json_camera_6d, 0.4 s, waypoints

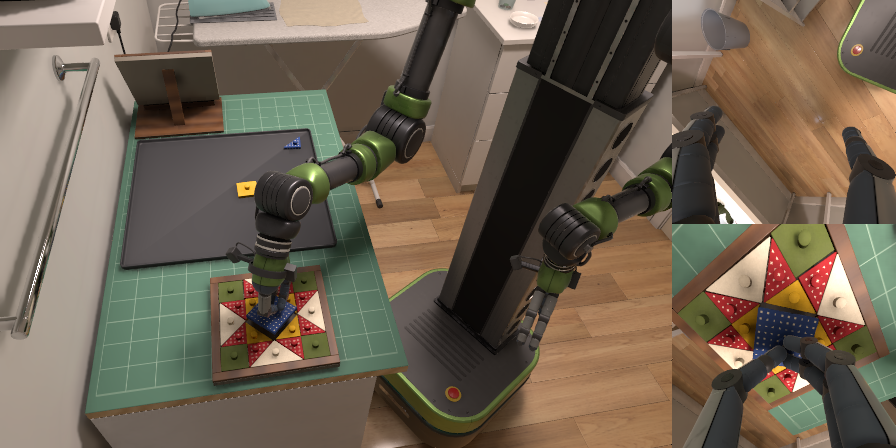R -118 154 952, -4 68 73, 30 -69 66, 0, tips 0 -6 145, 12 8 147, -12 5 146. L 400 201 1002, -16 92 37, 53 -23 82, 126, tips 0 75 145, 12 -74 147, -12 -74 147. Base. Camera 870, 5 -68 -73
{"right": {"position": [-0.118, 0.154, 0.952], "rotation": [-0.953, -0.247, 0.175, 0.299, -0.687, 0.662], "gripper": 0.000, "thumb": [0.000, -0.006, 0.145], "index": [0.012, 0.008, 0.147], "middle": [-0.012, 0.005, 0.146]}, "left": {"position": [0.400, 0.201, 1.002], "rotation": [-0.832, -0.328, 0.447, 0.529, -0.231, 0.817], "gripper": 0.126, "thumb": [0.000, 0.075, 0.145], "index": [0.012, -0.074, 0.147], "middle": [-0.012, -0.074, 0.147]}, "base": [0.000, 0.000, 0.000]}

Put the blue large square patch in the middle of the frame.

{"right": {"position": [-0.117, 0.164, 0.960], "rotation": [-0.953, -0.247, 0.174, 0.299, -0.688, 0.662], "gripper": 0.000, "thumb": [0.000, -0.003, 0.144], "index": [0.012, 0.004, 0.145], "middle": [-0.012, 0.004, 0.146]}, "left": {"position": [0.400, 0.201, 1.002], "rotation": [-0.832, -0.327, 0.447, 0.530, -0.231, 0.816], "gripper": 0.126, "thumb": [0.000, 0.075, 0.145], "index": [0.012, -0.074, 0.147], "middle": [-0.012, -0.074, 0.147]}, "base": [0.000, 0.000, 0.000]}
